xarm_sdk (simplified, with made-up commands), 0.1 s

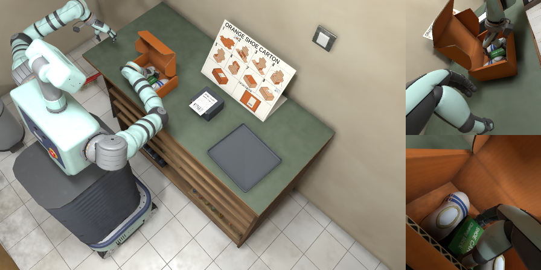R 512 113 19, 0 0 -100, 100 -1 0, 65, tips 12 0 106, 18 77 106, 4 78 105. L 467 353 161, 0 0 -100, -65 76 0, 52, tips 13 -7 104, 18 -72 105, 3 -72 105. Base. Camera -123 -795 1503, 36 30 -88, 70 -72 4
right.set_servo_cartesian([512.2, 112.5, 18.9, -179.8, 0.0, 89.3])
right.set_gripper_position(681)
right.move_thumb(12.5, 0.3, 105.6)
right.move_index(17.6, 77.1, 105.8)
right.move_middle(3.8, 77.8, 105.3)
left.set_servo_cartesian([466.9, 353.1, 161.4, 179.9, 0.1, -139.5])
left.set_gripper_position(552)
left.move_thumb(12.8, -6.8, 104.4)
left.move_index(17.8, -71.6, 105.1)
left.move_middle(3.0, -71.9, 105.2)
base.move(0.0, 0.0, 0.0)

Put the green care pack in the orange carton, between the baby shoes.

right.set_servo_cartesian([512.7, 112.8, 19.1, -179.8, 0.0, 89.3])
right.set_gripper_position(683)
right.move_thumb(12.5, -0.7, 105.5)
right.move_index(17.6, 78.1, 105.8)
right.move_middle(3.8, 78.8, 105.3)
left.set_servo_cartesian([467.0, 353.2, 161.3, 179.9, 0.1, -139.5])
left.set_gripper_position(551)
left.move_thumb(12.9, -6.9, 104.4)
left.move_index(17.8, -71.7, 105.1)
left.move_middle(3.0, -71.8, 105.1)
base.move(0.0, 0.1, 0.0)
